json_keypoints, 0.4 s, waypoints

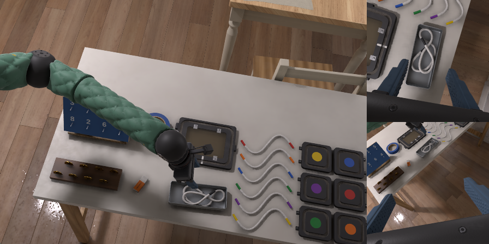R 692 -31 1341, 39 64 -66, 87 -50 2, 110. L 955 441 1047, 39 7 -92, 16 -99 0, 61. Camera 968 -120 2358, -6 49 -87, 97 24 7
{"right": {"points": [645.0, -107.7, 1420.5, 635.5, 1.8, 1339.6, 748.0, -63.3, 1342.7]}, "left": {"points": [907.9, 432.6, 1157.7, 961.2, 400.8, 1047.3, 948.2, 480.6, 1047.6]}}

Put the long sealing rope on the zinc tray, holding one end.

{"done": true}
